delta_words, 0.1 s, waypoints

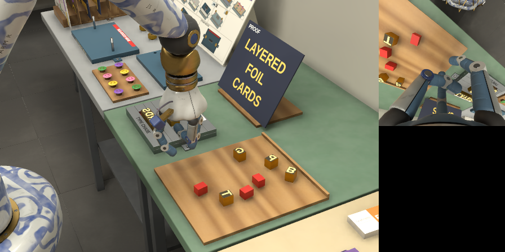R -35 628 880, 0 100 0, -50 0 87, 36, tips 0 28 103, 22 12 146, -21 12 146. Base. Camera 689, -2 54 84, 100 4 0

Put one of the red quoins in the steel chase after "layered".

R right 32 down 12 near 70 ccw 2 open 1t500500500i500500501m500500501 B500500500
